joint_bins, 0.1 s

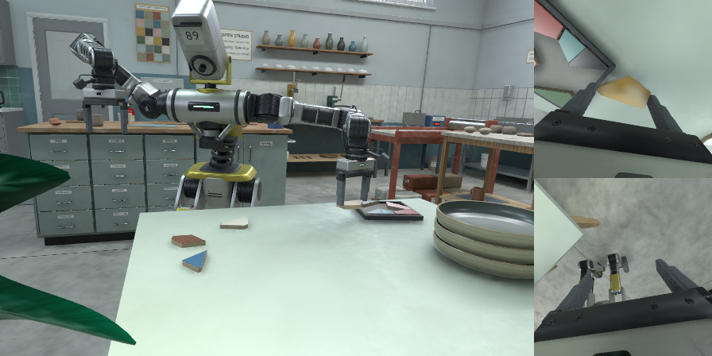R joints -16 131 32 125 -52 76 -132, 325 -240 240, 0 0 -100, 0 -100 0, 110. L joints 112 106 -115 106 -97 88 46, 283 527 64, 1 0 -100, 70 -71 0, 90. Torso joints 311. Base. Camera 1323 450 341, -96 -17 -21, -18 98 3

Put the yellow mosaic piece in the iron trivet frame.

127 128 128 129 127 127 128 255 131 142 131 124 124 132 118 190 130 128 128 128
